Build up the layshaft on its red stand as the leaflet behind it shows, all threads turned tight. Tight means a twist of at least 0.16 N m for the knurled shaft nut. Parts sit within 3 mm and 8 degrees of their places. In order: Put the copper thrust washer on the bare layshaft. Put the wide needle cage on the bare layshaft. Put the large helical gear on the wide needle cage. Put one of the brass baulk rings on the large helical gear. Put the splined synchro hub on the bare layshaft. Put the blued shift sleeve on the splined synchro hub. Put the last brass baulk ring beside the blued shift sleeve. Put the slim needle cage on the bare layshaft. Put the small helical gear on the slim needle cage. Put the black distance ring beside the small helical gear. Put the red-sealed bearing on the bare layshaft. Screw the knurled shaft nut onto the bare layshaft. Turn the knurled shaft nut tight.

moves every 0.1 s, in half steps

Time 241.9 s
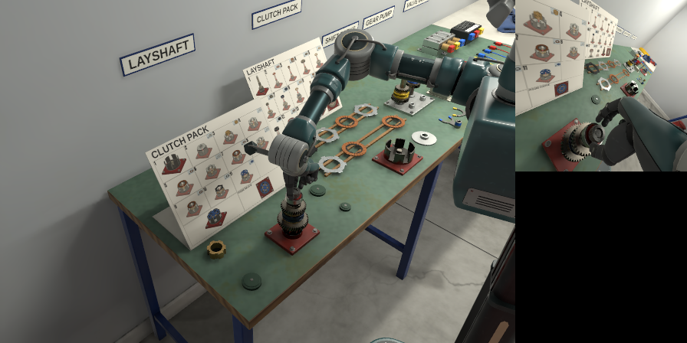C539 R521695470500600500529500596036t515521624i524572626m507572625r490540566l479539560e558614506

R501498498500390500500
R501500498500392500500
R501498498500390500500e539488561
R501498496499390502500
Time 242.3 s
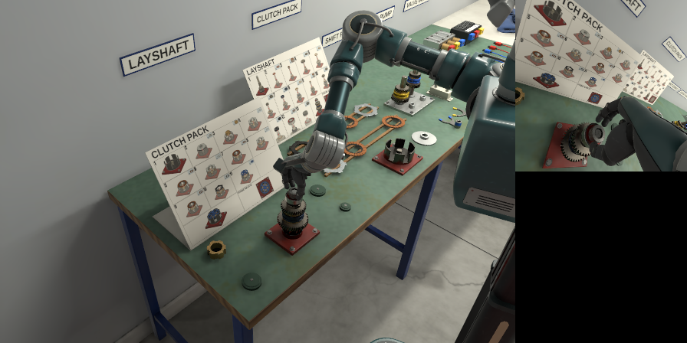C539 R521694470501600500450500587036t515521624i524572626m507572625r490540566l479539560e564607515

R501500498499390502500
R499500496500390500500
R499498496500392500500
R501498496499394502500e571492565
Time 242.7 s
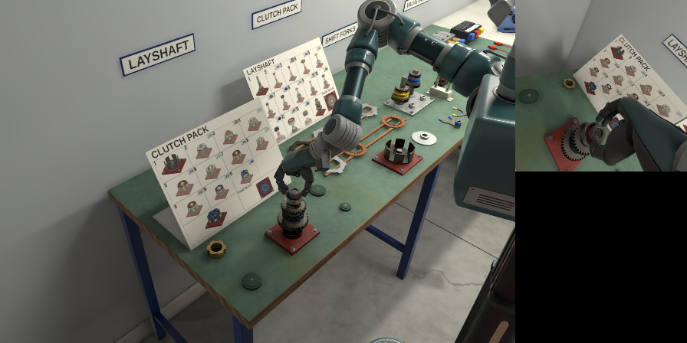C539 R521694470501600501403500524036t515521624i524572626m507572625r490540566l479539560e576602528

R501498498497418501500
R498498499497460501500e528502524
hold
hold
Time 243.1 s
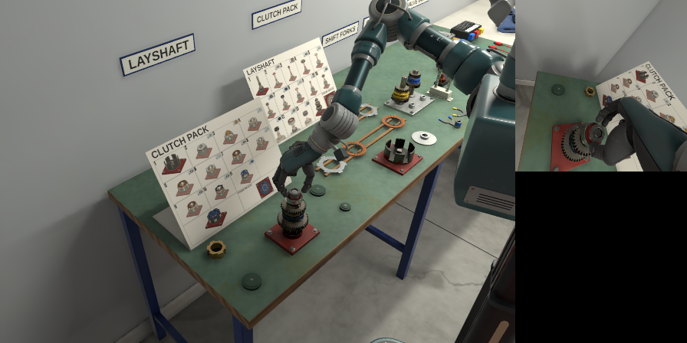C539 R522694470500600500401500486036t515521624i524572626m507572625r490540566l479539560e583602534

hold
hold
Rt500503500i500496500m500497500e504508506
R501500498500502500500t500505500i500494500m500495500
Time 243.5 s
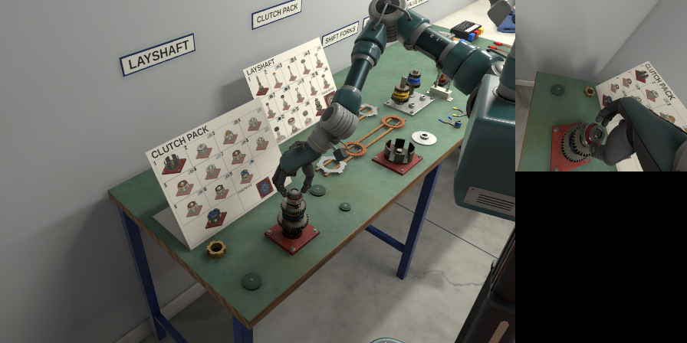C539 R521694470500600500401500487035t515521624i524572626m507572625r490540566l479539560e583603534

R501500498502506501500i500493500m500495500e501520504
R501500498502514501500t500499500m500495500e500526506
R501500498500530500500t500504499i500498499m500499499
R501500498500550500500t502517496i499493497m499494497r500500498l500501498
